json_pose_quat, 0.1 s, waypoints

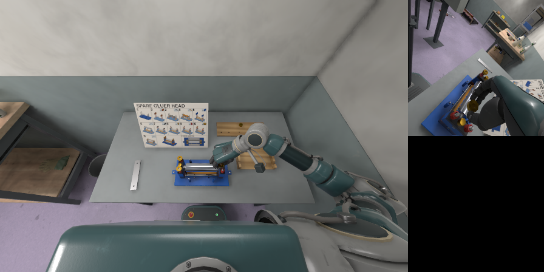R 316 -81 211, 0 1 -100, -17 99 1, 19, tips 16 29 124, 24 64 125, 6 62 125, -10 42 59, -22 40 53. Base. Head 0 60. Camera 118 -8 796, 51 0 -86, 0 -100 -1
{"arm": {"position": [0.316, -0.081, 0.211], "rotation": [0.001, -0.085, 0.996, 0.005], "gripper": 0.019, "thumb": [0.016, 0.029, 0.124], "index": [0.024, 0.064, 0.125], "middle": [0.006, 0.062, 0.125], "ring": [-0.010, 0.042, 0.059], "little": [-0.022, 0.040, 0.053]}, "base": [0.000, 0.000, 0.000], "head": [-0.001, 1.040]}

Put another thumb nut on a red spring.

{"arm": {"position": [0.317, -0.079, 0.211], "rotation": [-0.002, -0.080, 0.997, 0.004], "gripper": 0.003, "thumb": [0.017, 0.038, 0.122], "index": [0.023, 0.059, 0.124], "middle": [0.006, 0.060, 0.124], "ring": [-0.010, 0.041, 0.062], "little": [-0.021, 0.040, 0.055]}, "base": [-0.007, -0.019, 0.000], "head": [-0.015, 1.036]}
